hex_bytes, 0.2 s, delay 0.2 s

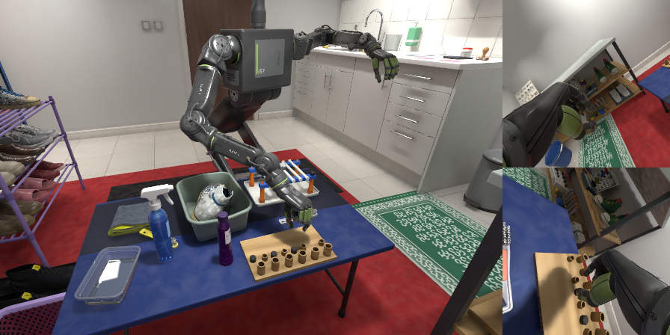R 147 548 636, -1 97 -25, 90 -10 -42, 16, tips 16 25 124, 15 68 125, 6 43 74, -10 40 66, -21 39 59. L 584 184 1189, 11 92 -37, -24 39 89, 30, tips 15 -24 124, 21 -69 126, 4 -70 125, -13 -71 121, -27 -72 110. Base. Camera 631, 0 47 88, 100 0 0

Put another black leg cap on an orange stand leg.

7F17FB803800800800D70800800800800800800800800800800800800800800800800800800800800800AE5800800800800800800800800800800800800800800800800800800
